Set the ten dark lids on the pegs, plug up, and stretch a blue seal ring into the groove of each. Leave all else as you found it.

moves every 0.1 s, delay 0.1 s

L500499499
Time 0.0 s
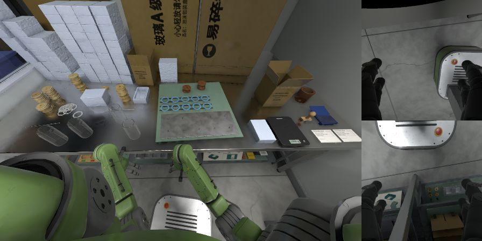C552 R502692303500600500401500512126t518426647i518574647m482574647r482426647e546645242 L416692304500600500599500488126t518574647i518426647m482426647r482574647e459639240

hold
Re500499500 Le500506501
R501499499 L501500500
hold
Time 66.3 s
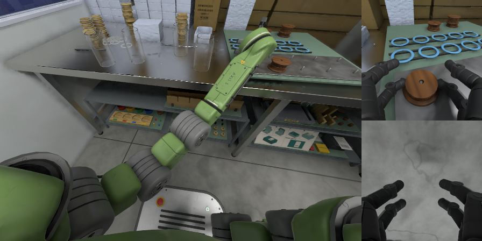C552 R625702236500600500505500600057t518463647i518537647m482537647r482463647e548642237 L578560399539534586591500459074t518545647i518455646m482466646r482534646e506579301

Lm500506499r500495500
Lm500504500r500497500
Lm500502500r500499500
Lm500500501r500501500
Lm500498500r500503500
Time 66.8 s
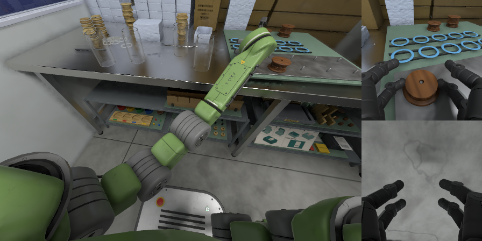C552 R625702236500600500505500600057t518463647i518537647m482537647r482463647e548642238 L578560399539534586591500459074t518545647i518455646m482465646r482535646e506579301

Lm500496500r500504500
Lm500495500r500507500
Lm500493501r500508501
Lm500493501
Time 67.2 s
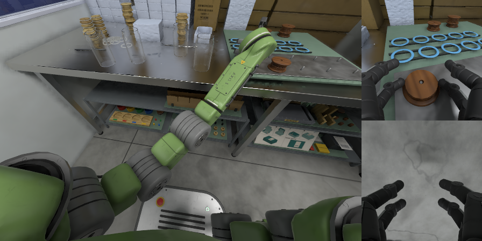C552 R625702236500600500505500600057t518463647i518537647m482537647r482463647e548642237 L578560399539534586591500459074t518545647i518455646m482462646r482539646e506579301

Lr500504500
Lm500497500
hold
hold
L494491488
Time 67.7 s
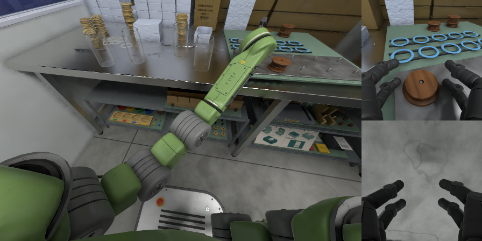C552 R625702236500600500505500600057t518463647i518537647m482537647r482463647e548642237 L578560399539534586591500459074t518545647i518455646m482455647r482546646e506579301

L489482476
L486476469500501500500
L486476465500503500500
L485483455500508500500
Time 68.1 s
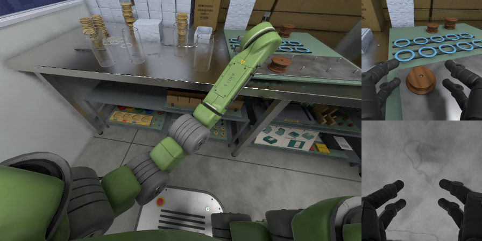C552 R625702236500600500505500600057t518463647i518537647m482537647r482463647e548642238 L575554392539534585591500458074t518545647i518455646m482454647r482546646e505581298

L483490445500514501500e485522484
Re501504500 L482495439500517501500e482525483
Re500501500 L482497438499519500500e481522483
L482498438499520500500
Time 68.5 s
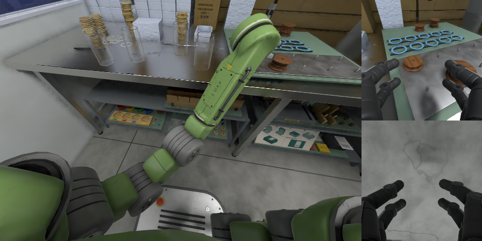C552 R625700236500600500505500600057t518463647i518537647m482537647r482463647e548641238 L569548371553534578583500444074t518545647i518455646m482454647r482546646e500587291

L480502439499520501500
L477511443500521501500
L473520448500523501500
L469532459499523501500
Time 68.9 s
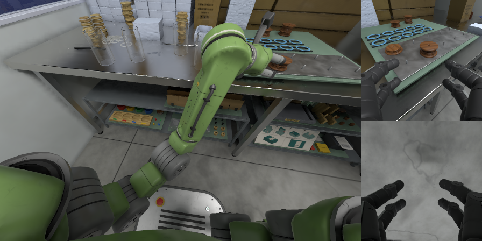C552 R625700236500600500505500600057t518463647i518537647m482537647r482463647e548641238 L561549345573533560564501423074t518545647i518455646m482454647r482546646e489596284

L466542469499523501500
L465550480499522500500
L466553488499520500500
L466555494499519501500
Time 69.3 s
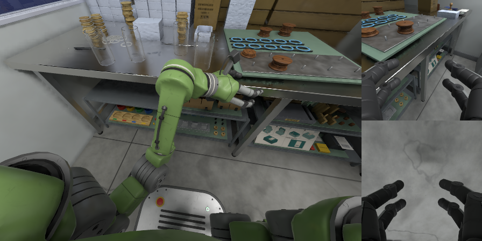C552 R625700236500600500505500600057t518463647i518537647m482537647r482463647e549641238 L549565331587534535537501407074t518545647i518455646m482454647r482546646e471611278

L465555497499518501500
L464555502499517500500
L462554507499514500500
L461551513499511500500
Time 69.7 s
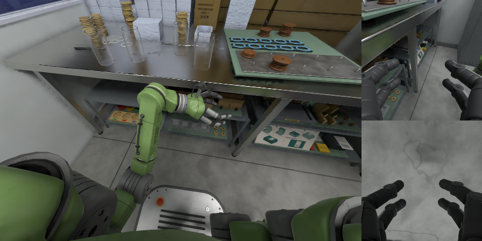C552 R625700236500600500505500600057t518463647i518537647m482537647r482463647e549641238 L535588329593534512513501401074t518545647i518455646m482454647r482546646e459621270

L460548518500509501500
L459545524500506501500
L459542528500504500500
L459539531
